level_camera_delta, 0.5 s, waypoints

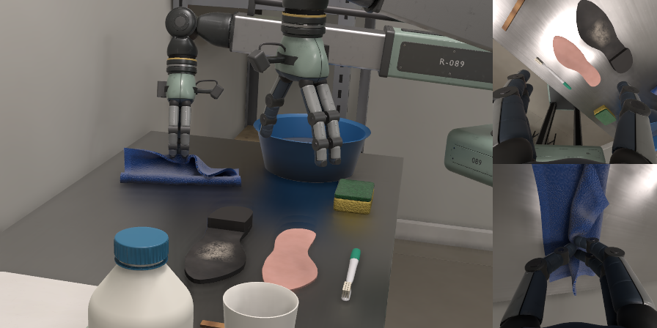R -114 408 1389, 1 96 -29, 6 -29 -95, 0, tips 0 -6 145, 12 7 147, -12 6 147. L 81 272 996, 0 100 0, -52 0 85, 126, tips 0 75 145, 12 -74 147, -12 -74 147. Camera 462, 1 30 95, 100 -4 0

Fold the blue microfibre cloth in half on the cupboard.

R500514519494499502500t500524486i500480490m500480490 L500500500
